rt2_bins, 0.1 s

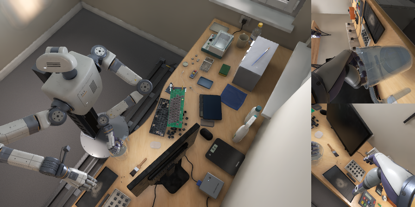R 349 -429 324, 0 0 -100, 100 8 0, 96, tips 15 -12 123, 21 106 124, 4 106 125, -13 107 122, -28 104 102. L 392 -177 132, 76 8 -64, -11 99 0, 8, tips 18 -29 106, 18 -60 108, 6 -43 74, -10 -40 66, -21 -39 59. Base. Camera 807 -446 1568, -22 40 -89, 91 42 -3

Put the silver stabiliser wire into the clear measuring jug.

0 128 128 128 128 128 128 0 128 128 128 128 128 128 128 128 128 128 128 128 128 128 128 123 128 131 128 128 128 239 128 127 128 128 128 128 128 128 128 128 128 128 128 128 128 128 128 128
